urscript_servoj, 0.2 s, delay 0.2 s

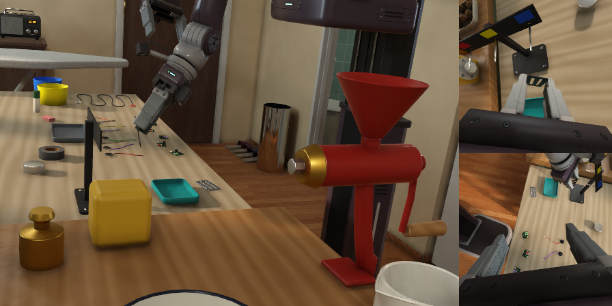R joints -2 56 -3 108 61 50 4, 430 -27 1059, -15 66 -73, 85 46 24, 94. L joints 2 38 77 53 43 -31 118, 491 283 904, 52 37 -77, -10 -87 -49, 29. Torso joints 886. Camera 523 1301 1154, -20 -94 -28, -98 18 9
servoj([-0.0335, 0.9775, -0.0586, 1.8819, 1.0711, 0.8669, 0.0754]) # right
rq_move(0) # right
servoj([0.0356, 0.6628, 1.3508, 0.9312, 0.7577, -0.5399, 2.0632]) # left
rq_move(176) # left
set_torso([0.886])

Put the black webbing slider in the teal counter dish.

servoj([-0.0334, 0.9768, -0.0583, 1.8828, 1.0718, 0.8665, 0.0746]) # right
servoj([0.0043, 0.8864, 1.0228, 1.1588, 1.0562, -0.6032, 1.1636]) # left
rq_move(198) # left
